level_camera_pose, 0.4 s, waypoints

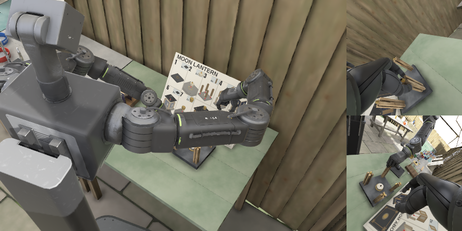R 215 965 849, 0 100 0, -95 0 32, 18, tips 12 17 105, 13 61 105, 5 36 62, -8 33 55, -18 33 50. L 0 1093 820, 16 99 4, -77 10 63, 8, tips 13 -25 104, 13 -53 105, 6 -38 54, -8 -35 48, -18 -35 44. Base. Camera 2020, 1 76 65, 100 -1 0
R554741462500600500405500532018t500500500i500500500m500500500r500500500l500500500 L500773455516599504423510563008t500500500i500500500m500500500r500500500l500500500 B500500500

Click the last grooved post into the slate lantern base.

L505774456501600502422500563000t501489497i501510498r500500499
